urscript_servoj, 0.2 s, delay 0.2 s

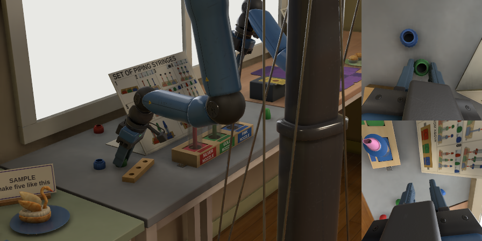R joints 0 3 124 16 -112 -109, 467 -156 1078, 25 26 -93, 84 42 34, 34. L joints 12 -22 110 -13 -65 30, 367 320 881, 34 27 -90, 63 -78 0, 34. Torso joints 817. Base. Camera -1122 954 1554, 82 -47 -33, -50 -86 -3
servoj([-0.0057, 0.0600, 2.1702, 0.2795, -1.9567, -1.9095]) # right
rq_move(163) # right
servoj([0.2035, -0.3840, 1.9187, -0.2197, -1.1348, 0.5280]) # left
rq_move(163) # left
set_torso([0.817])
set_base([0.000, 0.000, 0.0000])

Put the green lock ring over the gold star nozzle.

servoj([0.2136, -0.3888, 2.0917, -0.1661, -1.3182, 0.3585]) # left
rq_move(188) # left
set_base([0.000, 0.000, 0.0001])
